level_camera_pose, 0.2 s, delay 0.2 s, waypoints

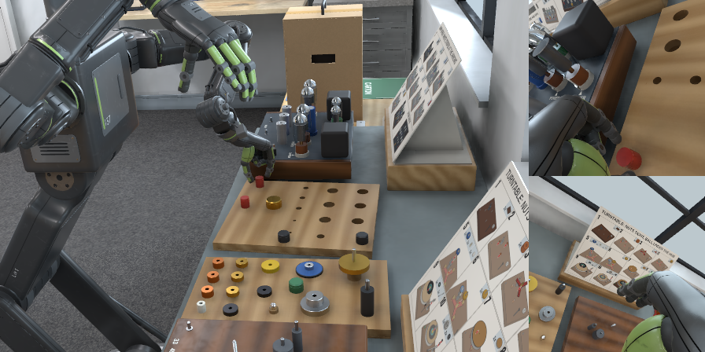R -95 283 939, 0 100 0, 92 0 -39, 96, tips 15 -12 123, 21 106 124, 4 106 125, -13 107 122, -28 104 102. L -62 684 1468, 1 100 -1, -85 0 -53, 21, tips 15 -22 124, 15 -71 125, 6 -43 74, -10 -40 66, -22 -39 60. Base. Camera 735, -3 42 91, 100 7 0
R476571485500600500592500461096t500500500i500500500m500500500r500500500l500500500 L485671617501600499415500447021t500500500i500500500m500500500r500500500l500500500 B500500500

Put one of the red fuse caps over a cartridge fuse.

R476571485499600500592500460096 L485674617501600499415500447021m500500499l500499499
